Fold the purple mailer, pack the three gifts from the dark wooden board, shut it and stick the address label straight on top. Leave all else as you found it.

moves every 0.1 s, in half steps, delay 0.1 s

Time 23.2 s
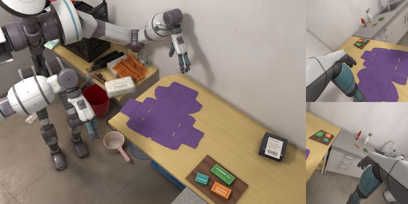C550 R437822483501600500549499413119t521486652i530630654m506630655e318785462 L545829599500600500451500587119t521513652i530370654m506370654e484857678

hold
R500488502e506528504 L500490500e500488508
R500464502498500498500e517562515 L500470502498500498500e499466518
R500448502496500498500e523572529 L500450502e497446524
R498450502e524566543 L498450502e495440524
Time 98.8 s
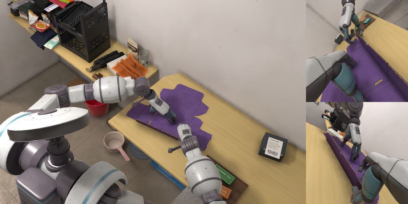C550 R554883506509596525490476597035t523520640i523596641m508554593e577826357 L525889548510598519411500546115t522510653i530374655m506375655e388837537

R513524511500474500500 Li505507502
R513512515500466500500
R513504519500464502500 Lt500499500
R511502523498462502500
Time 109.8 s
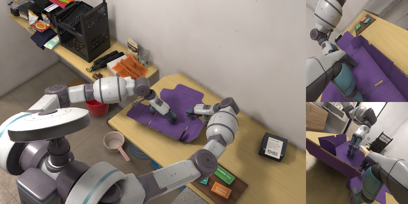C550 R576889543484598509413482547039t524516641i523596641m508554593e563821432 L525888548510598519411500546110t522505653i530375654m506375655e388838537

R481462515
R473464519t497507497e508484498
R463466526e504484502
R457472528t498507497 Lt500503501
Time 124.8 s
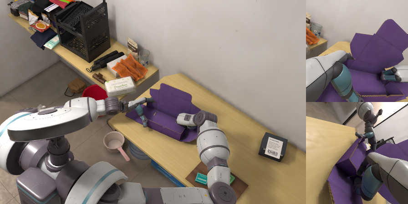C550 R560887531518592534411500546000t525545633i528564635m508556578e578821394 L513883547578551465462494408119t519538635i530358645m505356645e349859516

L506504494
Lt503498501
Li500501501
Lt502499501
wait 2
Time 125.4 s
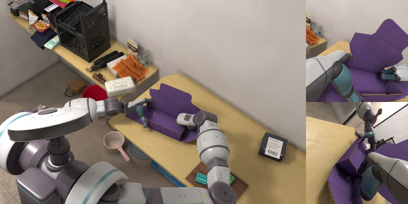C550 R560887531518592534411500546000t525545633i528564635m508556578e578821394 L513883546578551465462494408119t521537635i530358645m505356645e349860515

R500516502t503521489i504482487
R500514502t501507497i501493496
R500512502t500499500i500500501 Li499501500
R500510500i500501500 Lt501499501
R500508496t500499500e502494498
R500506490t501500500i500502500 Lm501501501
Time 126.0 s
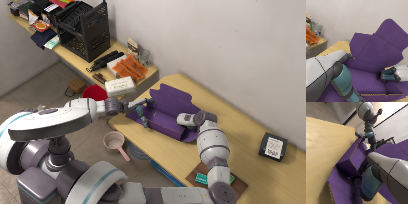C550 R560887531517593533411500546000t524543633i528564636m508556578e578821394 L513884546578551465462494408119t521538635i530358645m505356645e349860515

R499504484t501498499i500503500 Lt501498501i500501501
R497504480t501493500i499509500m500499504 Li500502501
R495500476t500490500i498514500m500498508
R491500474t499488501i498514500m500499510
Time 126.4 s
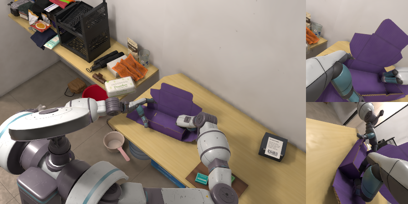C550 R560887528518593533411500546000t525541633i528568636m508556579e579820391 L514883546578552465463494407119t522537636i530358645m506357646e350860515

R487500479t499489501i498512500m500499509 L500504500500500500500
R483502483t500490500i499511499m500500506 Lt500499501
R480504493m500500504
R480504499t500497500
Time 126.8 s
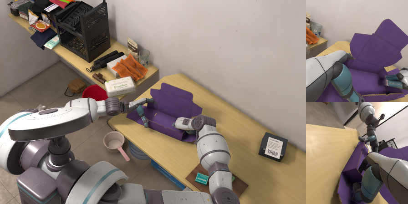C550 R557887524518593533411500546021t524527634i525584635m508554590e580820387 L514883546578551465463494407119t522537636i530359646m506357646e350860515

R480502505 Li500502501
R484502507t500501500
R490502506t500502500
Rt500503499 Lt499499501
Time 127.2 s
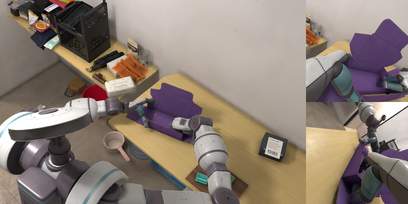C550 R553887524518593533411500546027t524524634i525589635m508554592e579820387 L514884546578552465463494407119t522537636i530359646m506357646e350860515

Rm500500501
Rt500502499
Li500502501
hold
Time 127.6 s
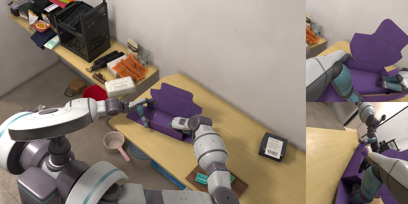C550 R553887525517593533411500546025t524527633i525589635m508554593e579820388 L514884547578552465463494407119t521536637i530359646m506357646e350860515

R500500498
R498500496
hold
Rt499501500
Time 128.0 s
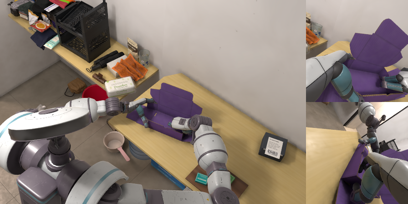C550 R553887524517593533411500546024t524527633i525589635m508554593e579820387 L514884547578552465463494407119t521536637i530360646m506357646e350860515

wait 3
Rt500500501
hold
R504498498t500499500
R510496496
R512486497498500500500
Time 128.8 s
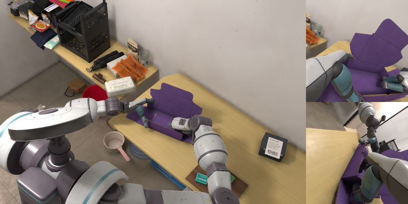C550 R553887524517593533411500546024t524527634i525589635m508554593e579820387 L514884546578552465463494407119t521536637i531360646m506357646e350860515

R510476502496500502500t501501500
R510462508492500504500e507476518
R513450511490498506500
R515438513488498507500
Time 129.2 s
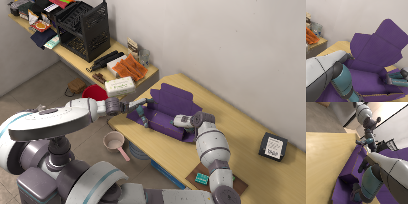C550 R555880524515594530411500546024t524528633i525589635m508554593e580818388 L514884546578552465463494407119t521536637i531360646m506357646e350860515

R517434511486498509500
R526434501489498515500
R537434486491498524500
R547440474494496532500e506488494
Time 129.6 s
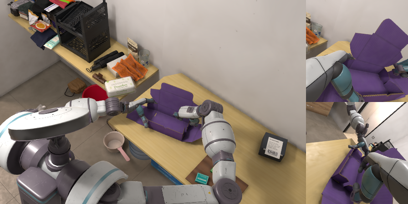C550 R559867525507597523410496544023t524528633i525589635m508554593e581812393 L514884547578552465463494407119t521536637i531360646m506357646e350860515

R551444468498496534500e504492490 Le498496504
R545454470499496530500e502498492
R535466476499496524500e500500496 Lt500499500
R519482487499498516500
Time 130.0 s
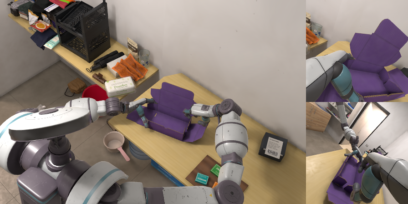C550 R568855519484596521412476542023t525528633i525589635m508554593e582811391 L514884546578552465463494407119t521536637i530360646m506357646e350860515

R508494496
R502500500498500500500 L500500500
hold
hold
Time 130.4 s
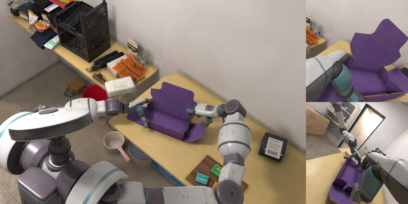C550 R569854517479596520413473541023t525528633i525589635m508554593e582811391 L514884546578552465463494407119t521536636i531360646m506357646e350860515

R500500500
hold
L498498498
hold
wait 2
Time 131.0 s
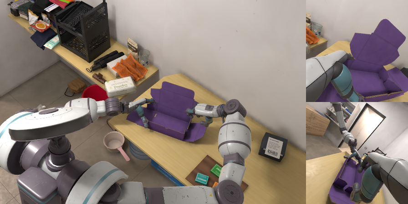C550 R569854518480596520413473541023t525528633i525589635m508554593e582811392 L514884546578552465463494407119t521536636i530360646m506357646e349860515

Rt500499502i499501504
Rt500492511i497511513
Rt500477519i496526519
Rt500465517i497535514
Rt499468508i499528504
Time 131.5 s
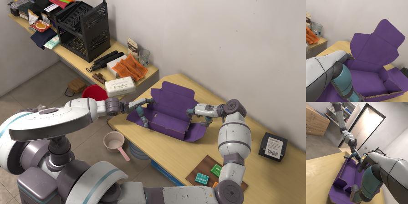C550 R569854518480596520413473541038t525520644i522601648m508554593e582811392 L514883546578551465463494407119t521536636i530360646m506357646e349860515

Rt497481501
Rt497491498
hold
hold
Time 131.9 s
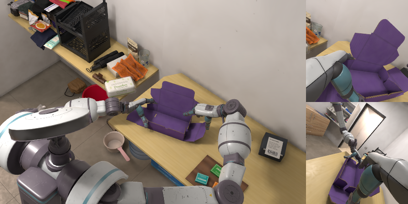C550 R569854518480596520413473541081t522488652i521624654m508554593e582811392 L514883546578551465463494407119t521536636i530360646m506357646e349860515

hold
hold
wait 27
R504502498500500502500t500501500i500499500
R524510493500498506500t500504501i500496500
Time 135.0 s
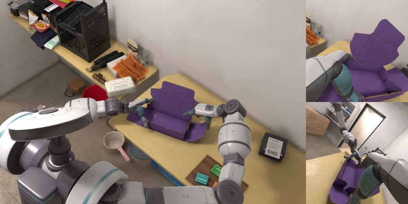C550 R569854517480596520413473541083t521486652i521624654m508554593e582811392 L514883546578552465463494407119t521536636i530360646m506357646e349860515

R545518488502496508500t500507502i500494500
R555522485502496510500t500509501i500494499
R557522485503496512500t500511501i500497498
R555522485503496512500t500511500
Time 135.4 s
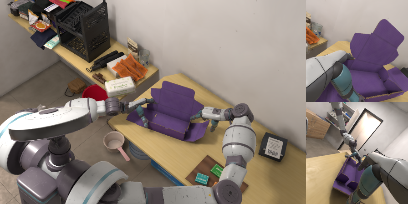C550 R578857515473594521414467539069t522494654i521613657m508554593e581813393 L514883546578552465463494407119t521536636i530360646m506357646e349860515

R555520487500494510500t500510500i500497499e493502530
R555522485500494510500t500510500i500494500e492498538
R557522487500496510500t500510500i500490500
R555524487502496510500t500510500i500490500
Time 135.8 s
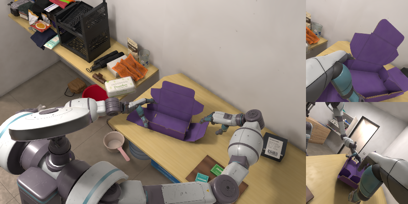C550 R589862512464591521416459535054t522507654i522608655m508554593e579815399 L514883546578552465463494407119t521536637i530360646m506357646e349860515

R547532488502496510500t500509500i500490500
R528544495502496510500t500509500i500496500
R510550502502498510500t500502500i500495500
R492554506500498508500t500502500
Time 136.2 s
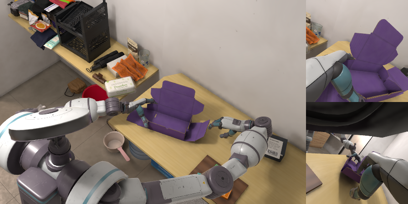C550 R597869510456587522419451531038t521518654i522598655m508554593e575816410 L514883546578552465463494407119t521536637i530360646m506357646e349860515

R486552507500500506500t500498500i500499500
R486550507502500504500t500505499i500495499m500500499
R484542505502500504500t500501500i500499500m500501500
R469504514502498506500i500498500e499512488
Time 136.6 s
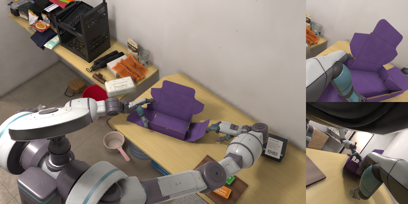C550 R595879511451584524422446531034t522519653i522594654m508554593e570821418 L514883546578552465463494407119t521536637i530360646m506357646e349860515

R449468522502500508500t500501500i500502500e512508461
R447460523504500508500e512508459
R453470518504500510500
R451490518505500512500
